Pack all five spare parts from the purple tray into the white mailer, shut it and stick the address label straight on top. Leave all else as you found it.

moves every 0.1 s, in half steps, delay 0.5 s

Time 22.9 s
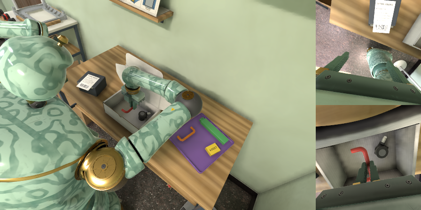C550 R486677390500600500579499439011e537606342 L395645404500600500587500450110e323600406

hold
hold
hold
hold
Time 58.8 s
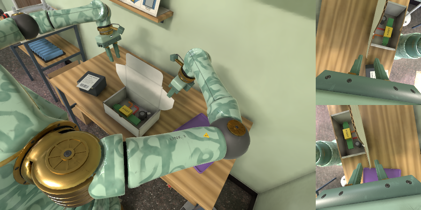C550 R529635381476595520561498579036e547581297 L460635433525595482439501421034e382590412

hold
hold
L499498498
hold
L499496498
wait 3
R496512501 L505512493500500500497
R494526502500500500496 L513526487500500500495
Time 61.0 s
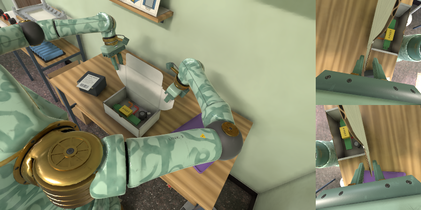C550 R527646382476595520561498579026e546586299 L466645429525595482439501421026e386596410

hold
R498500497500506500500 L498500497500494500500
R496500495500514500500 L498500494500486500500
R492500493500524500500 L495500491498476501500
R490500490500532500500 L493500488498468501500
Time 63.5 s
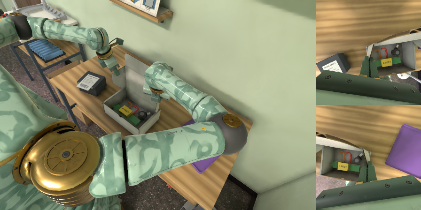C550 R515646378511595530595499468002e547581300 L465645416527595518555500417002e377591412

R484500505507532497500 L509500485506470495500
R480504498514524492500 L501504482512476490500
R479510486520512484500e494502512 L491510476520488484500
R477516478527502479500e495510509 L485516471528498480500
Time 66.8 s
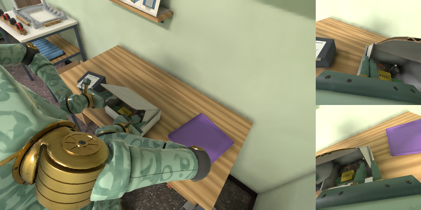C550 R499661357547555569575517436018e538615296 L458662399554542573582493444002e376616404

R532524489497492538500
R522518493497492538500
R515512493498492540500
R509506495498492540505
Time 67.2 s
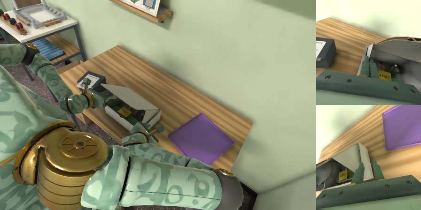C550 R511668353526565571571538440026e546601275 L458662399554542573582493444002e376616404

R503502498497492538500
R494498499497494538503
R491492502497494541500
R488486502498492540500
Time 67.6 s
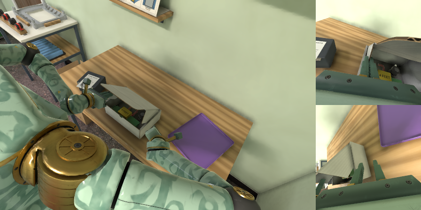C550 R517673351502570571561556443029e547593263 L458662399554542573582493444002e376616404

R485482504499492537500
R483480504497494538505e506484526
R479476506498494540500
R475472504498494540500e502502512
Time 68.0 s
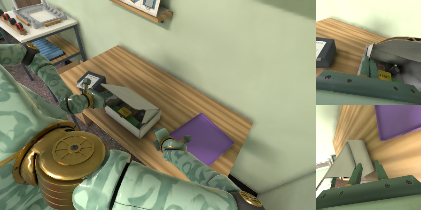C550 R518673350481569570547569445037e547589260 L458662399554542573582493444002e376616404

R474466506500494538500e500508503
R471464505500494538504e498516501
R469462507500494538500e500512503
R469456507500494538500e500510510
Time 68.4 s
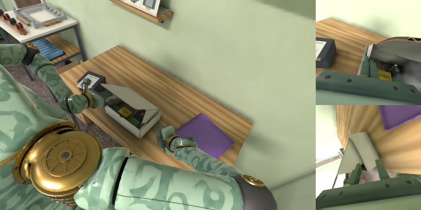C550 R515669351456559568525580446042e549583265 L458662400553542573582493444002e377616404

R468452508502494537500
R468448508502496537500
R467444506503496539500
R467442506503496539500
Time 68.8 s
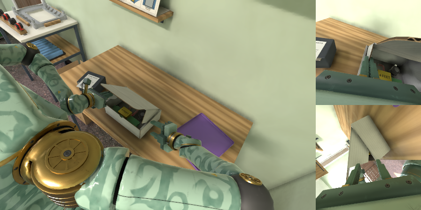C550 R509662353438544565503584446046e549585267 L458662400553542573582493444002e377616404

R468442508502496537500
R473450504502498532500
R481464502502498522500
R488478502502498512500
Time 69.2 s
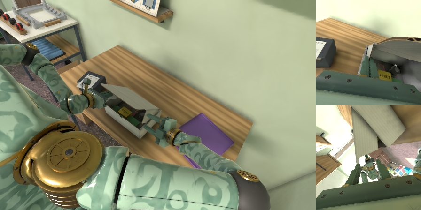C550 R502651354426524563481582446046e549586269 L458662400553542573582493444002e377616404

R496490501502500506500
hold
R500500500500500500500 L500498500502500499500
hold
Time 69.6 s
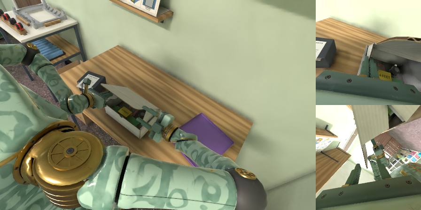C550 R496639356421504561462575447046e549588270 L458662400553542573582493444002e377616404

hold
R484500512
R470500527500498500500
R467500532
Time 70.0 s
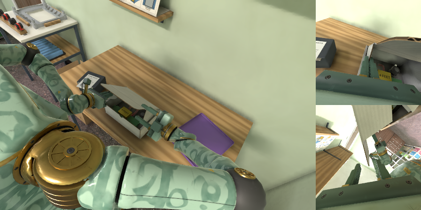C550 R495638356421500561459574447046e549588271 L458662400553542573582493444002e377616404

R471500531
R481500518
R494500505
hold
R500500500500498500460
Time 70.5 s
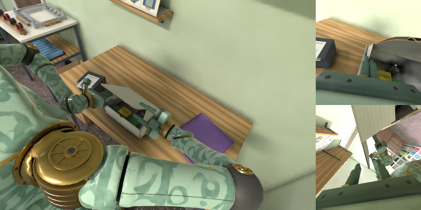C550 R492638359420500560460574447046e549589274 L458662400554542573582493444002e376616404

R500500500500498500460
R499500498500500500460
R499498498500500500488
hold
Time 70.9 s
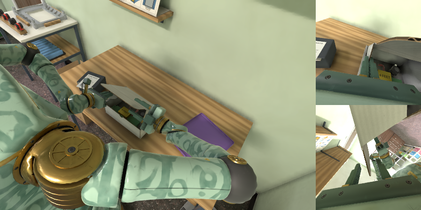C550 R488638363420500560460574446046e549590278 L458662400554542573582493444002e377616404

hold
hold
L500500500500500500516
hold
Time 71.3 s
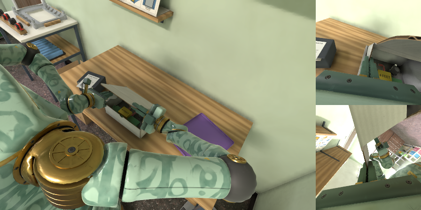C550 R488638363420500560460574446003e549590279 L458662400554542573582493444002e376616404

R499500498
hold
R499500498 L495496494
L489492486498500501500
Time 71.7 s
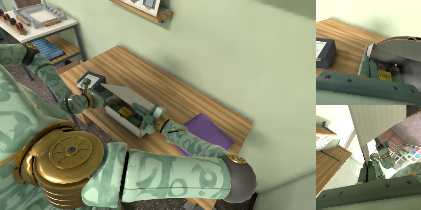C550 R488638363420500560460574446002e549590279 L458662400554541574582493444004e376616404

L478486479494502505500
L466482473489508512500
L459482484488514517503e464458526
L459488507488522520500
R499500498499500498500 L462486523488528523508
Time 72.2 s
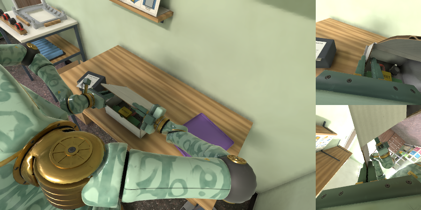C550 R488638363420499560459574447002e549590278 L458662399554542574582493444018e376616403

L464476532488528523500
L468468531488528523509
L474468528486528524500e452392513
R499502498500498497500 L479468525486528524509
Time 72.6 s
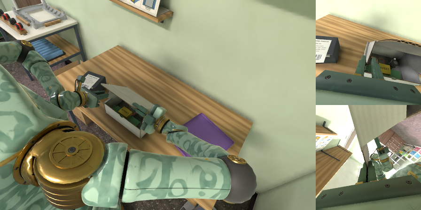C550 R488638363420499560459574447002e549590279 L451659395554551567579496439020e371613406

R498506497503498495500 L483468521486528524500
R494512492510498490500 L490472516488528523510
R489520486516498485500 L496476511489528522500e495440494
R486528483521500481500 L501478504489530524510e506452495
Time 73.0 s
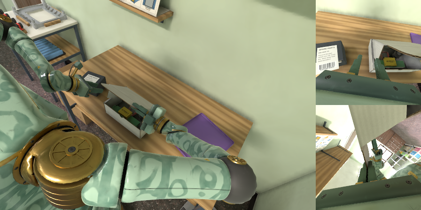C550 R488638363420499560459574447002e549590278 L444654400557565550565502424037e358592413

R486532483524500478500 L506482498488530523500e517458496
R486532483524498478500 L512486493489530522510e530464499
R488530484522498480500 L517490489491530520500e543466499
R493526488519500482500 L523494484489532522510e552474502
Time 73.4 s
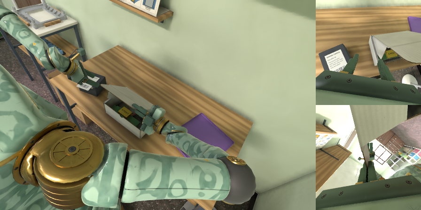C550 R488639363420499560462578450002e549591278 L440648405553579531546504411056e351572413

R494516492513500487500 L528496480491532520500e560480498
R496510495507500492500 L532500472489532519509e564492500
L537502470489530519500e567504500
L541504468488532520508e571514499
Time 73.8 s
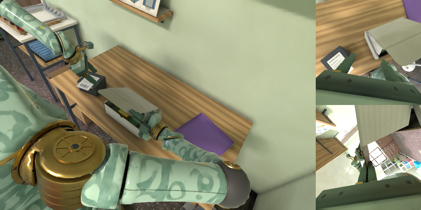C550 R485645359420499560473590465002e548596277 L442644405544589513525502403076e354562412

L544506465488532520500e580516495
L547508463489532519503
L550510460489530519500
L552510459489530519500
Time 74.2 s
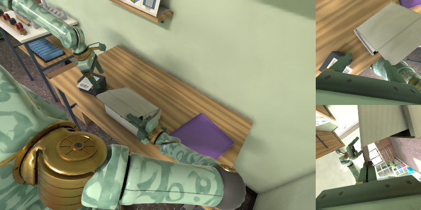C550 R483650357420499560481595475002e547599276 L448643401532595497501496400095e366558412

L553510458488530517500
L555512456488532517500
L556514455489532519500
L555512456489528519500e589560444
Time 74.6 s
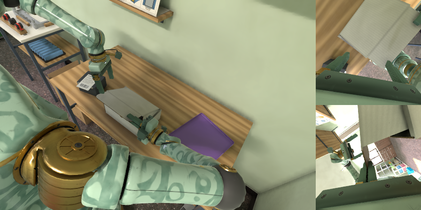C550 R483650357420499560481595475002e547599276 L457645393514597483478486403106e384562411

L548510461490524516500e576568442
L537510473493520511500e560556447
L525506483498512507500e542534459
L511504491498506504500
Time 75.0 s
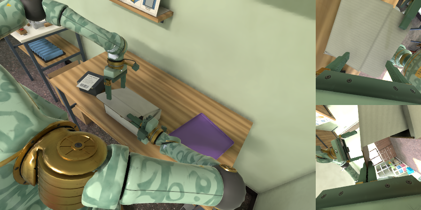C550 R483649357420500560481595475002e547599276 L469647384495596473459473413106e404569404

L503500498
hold
hold
hold
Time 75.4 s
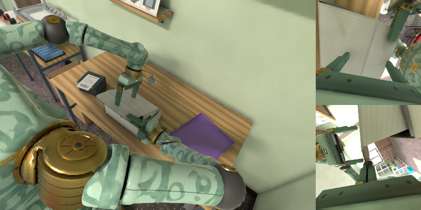C550 R483649357420500560481595475002e547599277 L480649376478592468447461425106e421582392

hold
L496506498498500501500
L493514498497500502497
L493518498497498502500e499526498
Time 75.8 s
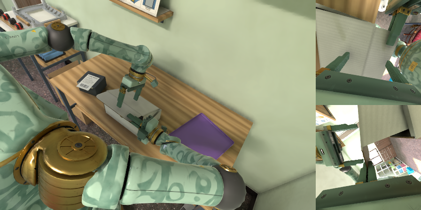C550 R483649357420500560481595475002e547599276 L481650374475591467445459427106e424584389

L493516498497498502500e496526498
hold
L499502498
hold
hold
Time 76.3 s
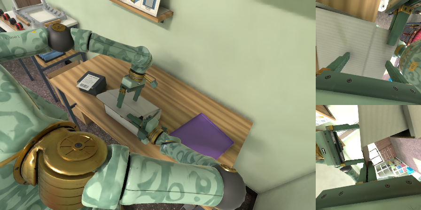C550 R483649357420500560481595475002e547599276 L481651374475591466446458427103e424585388

R500502500505500493500 L499500498502500499500
R500506500511500488500 L499502498505500496500e490506510
R500512500520500484500 L497504500509500493500
R500516500527500479500 L497506500512500490497
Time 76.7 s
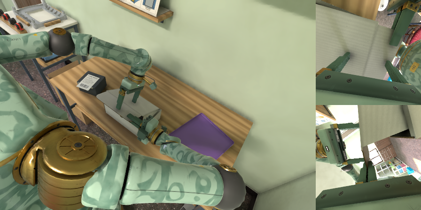C550 R483650357420499560481595475002e547599277 L480654374474590465447456428103e424589388

R500516500531500475500 L499506498514500489500
R500518500531500475500 L499506498515500490500
R501516502531500475500 L500506500515500490500
R502516503531500475500 L500506500514500489495
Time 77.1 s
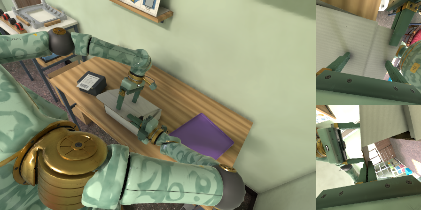C550 R483650357420499559483596477002e547599277 L480654374474590466447457427103e423589389

R504514505531502475500 L501506502514500489500
R504512505531502475500 L501506502514500489497
R505512506533502474500 L501504502515500490500
R506510508533502474500 L500504503514500492496
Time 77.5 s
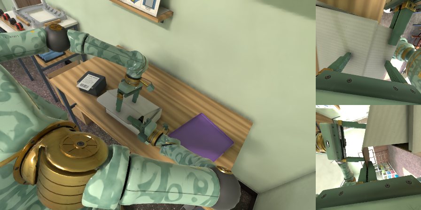C550 R484654357419499559499600500002e546603277 L480655374482596476444471423100e419588393

R507510509532502477500 L501504504512500490500
R506508511532500477500 L502504506514500489495
R507506512532502477500 L503502507515500490500
R510504512532502477500e496504508 L504502505514502492492
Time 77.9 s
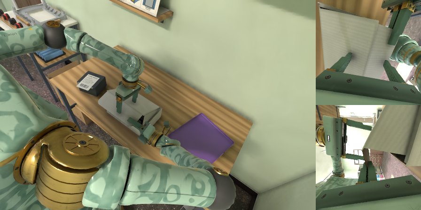C550 R484657358419500559516596523002e545606277 L480657374491599487442484420093e416587396

R510504512532500477500e497504510 L505502506514502489500
R510502515530502476500 L505502506516500488496
R507502512522502483500 L505502506514500489500
R506498508514500489500 L504500505509500493500
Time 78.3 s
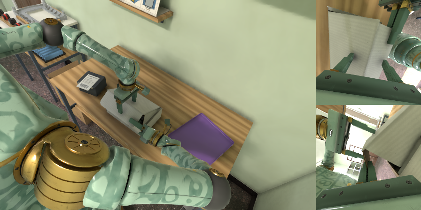C550 R486660360419500559532584545002e544609277 L481658376499600499441498419084e415585398

R502500503508500494500
hold
hold
hold
